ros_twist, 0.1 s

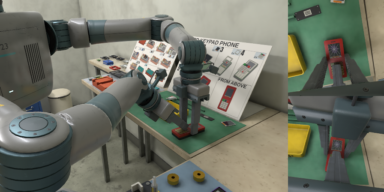R 611 162 34, 46 54 -70, 76 -65 0, 0. L 625 178 23, 0 0 -100, 76 -65 0, 48. Base. Camera 739 -508 422, -35 86 -38, 93 36 -4

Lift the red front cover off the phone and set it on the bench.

right_twist: {linear: {x: 0.000, y: 0.000, z: 0.000}, angular: {x: 0.00, y: 0.00, z: 0.00}}
right_gripper: {position: 0.000}
left_twist: {linear: {x: 0.001, y: 0.001, z: 0.019}, angular: {x: 0.00, y: 0.00, z: 0.00}}
left_gripper: {position: 0.032}
cmd_vel: {linear: {x: 0.000, y: 0.000}, angular: {z: 0.00}}
